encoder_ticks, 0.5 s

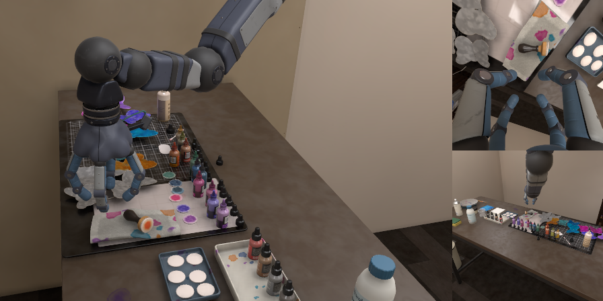R joints -63 47 66 0 -113 -42, 243 470 1010, 0 0 -100, -24 97 0, 54, tips 0 -35 146, 35 0 146, 0 35 147, -36 0 146. Torso joints 626. Base. Camera -57 1126 1489, 12 -87 -47, -98 -17 7
1336,2581,2804,2053,759,1574,54,0,-35,146,35,0,146,0,35,147,-36,0,146,626,0,0,2048

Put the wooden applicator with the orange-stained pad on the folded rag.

done
